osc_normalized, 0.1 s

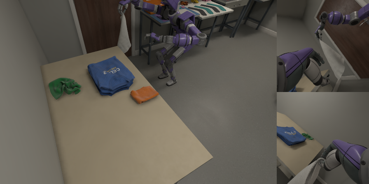R 699 -65 1100, 33 8 -94, 92 21 34, 0, tips 17 43 122, 21 56 125, 4 54 124, -13 51 122. L 550 195 909, 40 -56 -72, -44 57 -69, 51, tips 15 -14 125, 21 -80 125, 4 -80 125, -13 -81 122. Base. Camera 1343 1403 1697, -34 -59 -73, -88 48 2

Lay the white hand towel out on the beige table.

[0.002, -0.001, -0.004, 0.001, 0.000, -0.035, 1.00, 0.000, 0.000, 0.000, 0.000, 0.000, 0.000, 0.000, 0.000, 0.000, 0.000, 0.000, 0.000, -0.002, -0.017, -0.011, -0.043, 0.002, 0.042, -0.09, 0.000, 0.000, 0.000, 0.000, 0.000, 0.000, 0.000, 0.000, 0.000, 0.000, 0.000, 0.000, 0.000, 0.000, 0.000]
